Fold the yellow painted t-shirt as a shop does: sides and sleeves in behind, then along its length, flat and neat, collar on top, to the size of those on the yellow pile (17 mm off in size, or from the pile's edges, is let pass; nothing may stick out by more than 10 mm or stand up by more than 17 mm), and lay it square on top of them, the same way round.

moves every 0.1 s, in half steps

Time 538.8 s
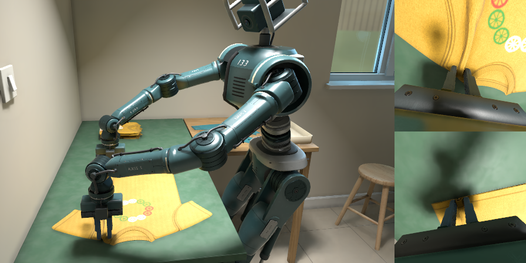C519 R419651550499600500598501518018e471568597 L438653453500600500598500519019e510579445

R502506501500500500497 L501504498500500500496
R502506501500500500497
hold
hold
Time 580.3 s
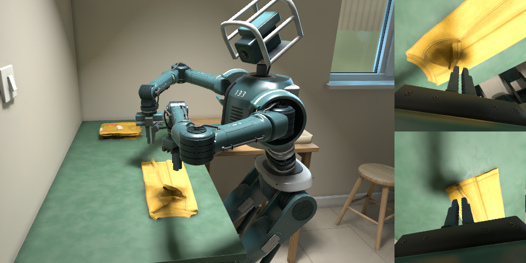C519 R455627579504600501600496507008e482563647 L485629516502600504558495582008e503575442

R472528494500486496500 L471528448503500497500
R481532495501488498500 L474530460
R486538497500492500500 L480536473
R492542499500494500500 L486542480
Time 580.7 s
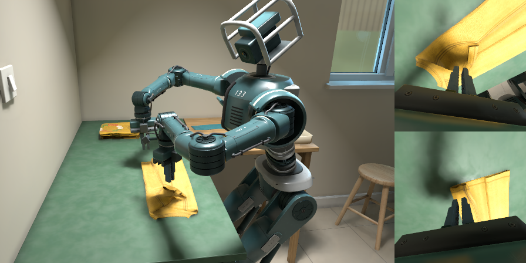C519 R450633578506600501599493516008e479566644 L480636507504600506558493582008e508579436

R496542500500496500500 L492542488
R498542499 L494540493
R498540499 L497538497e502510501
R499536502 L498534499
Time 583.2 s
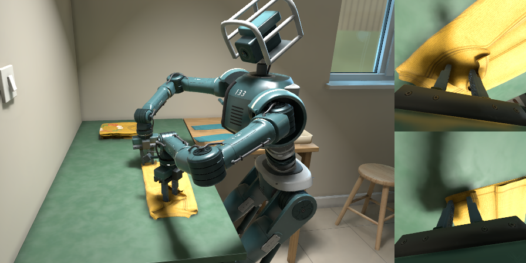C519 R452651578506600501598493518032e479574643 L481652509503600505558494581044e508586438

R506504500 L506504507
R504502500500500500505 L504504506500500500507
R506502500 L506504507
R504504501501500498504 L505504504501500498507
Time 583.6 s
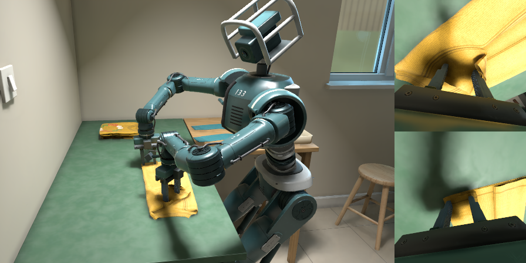C519 R453651578506600501598494518041e479574643 L482652510503600505558494581058e508587438

R504504501 L506504507
R504502501500500500505 L504504506501500498507
R506502502 L506504507
R506504502500500500504 L504504506502500501506
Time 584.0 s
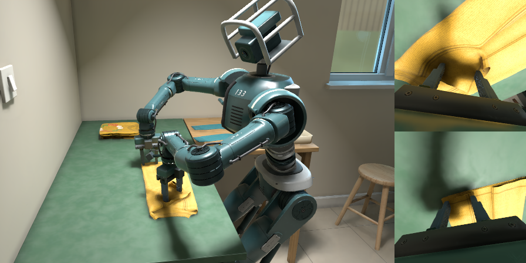C519 R454650579506600501598494518049e479574644 L483652512503600505558494581071e507587439

R506502500 L506504507
R504502500501500498504 L504504506501500498507
R504502501 L506504507
R504502501498502499504 L504504506501500498507
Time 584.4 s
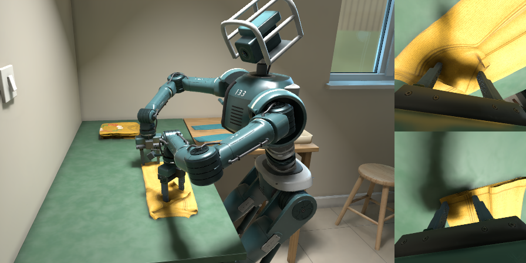C519 R455650579506600501598494518057e479574644 L484652513503600505558494581083e507587440

R506502502 L506504507
R506504502501500498505 L505504504501500498507
L505504504
hold
hold
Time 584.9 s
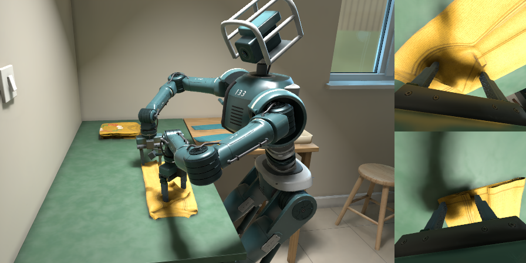C519 R456650579506600501598494518063e480574645 L485651514503600505558494581092e506587440

hold
R500500500500500500500 L500502500
R500496500 L500498500
R501492498500502500500 L500492500500498500500
R501486498499504502500e501488503 L500486500
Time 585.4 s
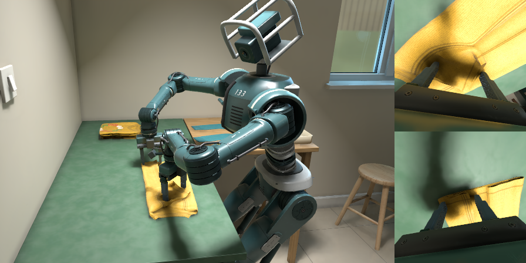C519 R456649579506600501598494517063e480573645 L485650514503600504557495582092e506587440

R500480500499506502500e501484503 L500482500499500502500
R500478500499506502500 L502478501
R500478500501510503500 L502476501497500501500
R500474500501512503500 L501474503497500501500
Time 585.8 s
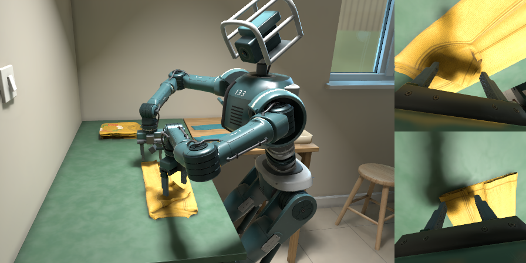C519 R456644579504600501599496511063e480570646 L485645514502600503558496582092e505585440

R498474499499516502500 L502472507497500501500
R498472499499518504497 L501470513497496501494
R496472500500522504500 L504468523497492501500
R494470500501526503500 L504466534497490501490e474476529
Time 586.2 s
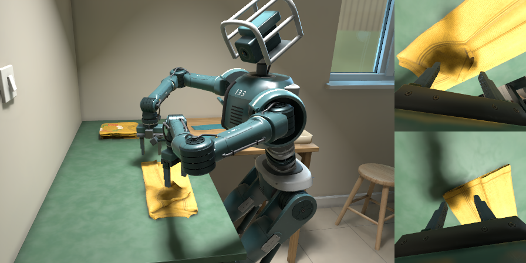C519 R455638579501600500600499496060e481568647 L485639518501600502554498584082e503582443

R492470499499532502500 L505466543497486501500e470480540
R490472498499534502496 L505468549497482501493e469488548
R493478497501534503500 L505474553499480502500e470490551
R493482497501534503500 L503480553500480500494
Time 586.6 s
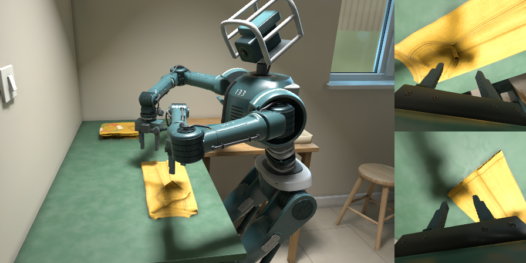C519 R454633578500600500596500471056e482565647 L486632529500600500543500590069e496578453

R494486500499534502500 L503488553500480500500
R494492500500532500495 L502494552500480500494
R496496499500530500500 L501498554500480500500
R497496497500528500497 L500500556500478500493
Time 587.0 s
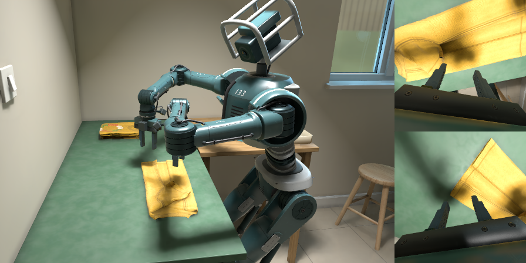C519 R452631578499600500586500449048e481565647 L486631540500600500528500596057e491578464

R497496497500528500500 L501500558500476500500
R497498497500530500497 L501500560500474500493
R497500497500530500500 L498500561502474501500
R496500499500530500497 L498500561502476501496
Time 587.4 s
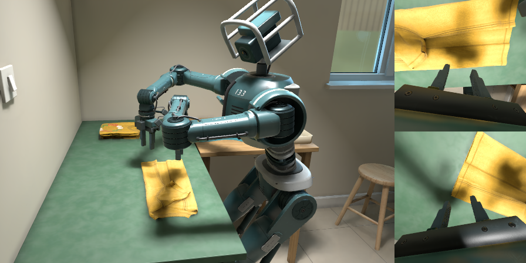C519 R452630578500600500573500431042e481565646 L486631553500600500509500600043e488579477

R497498497500528500500e499492497 L498500561500476500500
R499498497500528500500 L496500561500478500497
R499498497500528500500 L496500556502480501500
R499500497500528500500 L495500552502484501500e500492551
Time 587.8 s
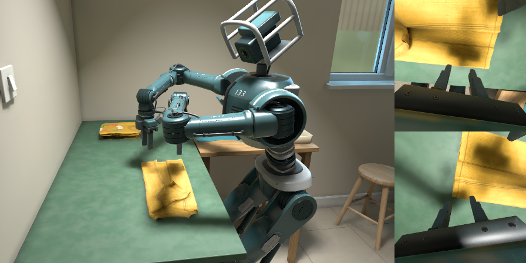C519 R451630577500600500556500417042e481564646 L486631566500600500493500600040e487579490

R499502497500528500500 L497504548500488500500
R500504500500528500500 L494506545500490500500
R501510498500528500500 L494512543502490501500
R501514498500526500500 L494516538502492501500
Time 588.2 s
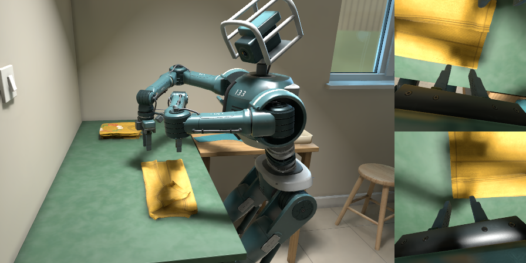C519 R451631577500600500538500407042e480564645 L484633576500600500486500599040e487579500

R501518498500524500500 L495520535500494500500
R500518500500522500500 L495520530500494500500
R500516500500518500500 L497518525
R500512500500516500500 L497516518
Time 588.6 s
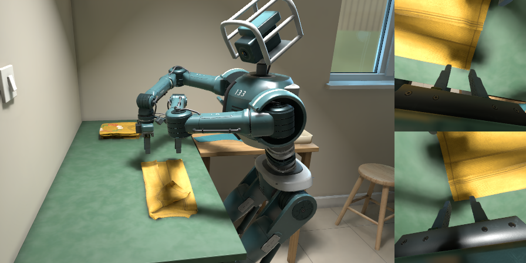C519 R451635576500600500523500403042e480566645 L483637582500600500482500598040e489581506

R501510498500512500500 L497512514500498500500
R500508500500508500500 L498508510
R500504500 L500504504
L499502502
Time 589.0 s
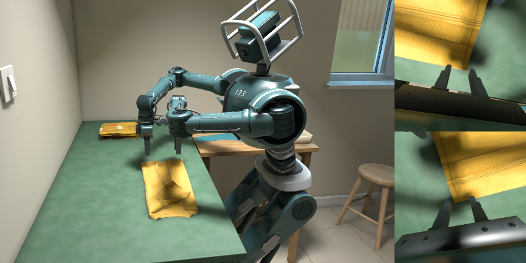C519 R451636576500600500518500402042e480567645 L483638583500600500481500598040e490582509

hold
hold
L501498485500500500469
L503496469
L501492453502500501500
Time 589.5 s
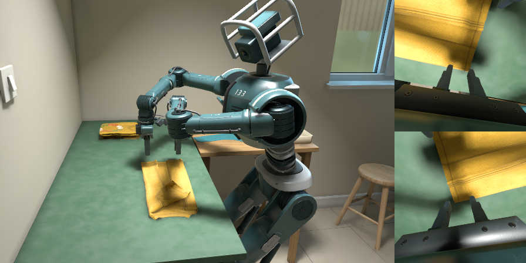C519 R451636576500600500518500402042e480567645 L483638580500600500481500598030e489582505

L501490441
L503490424
L503490413e494490414
L502490406500500500500
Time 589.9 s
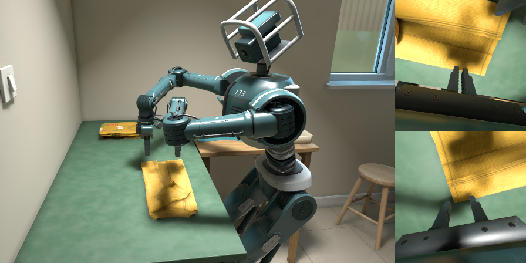C519 R451636576500600500518500402042e480567645 L484636565499600501481499598008e487581489

L502492406
L501496408502500501500
L498498409
L496500409503500499500
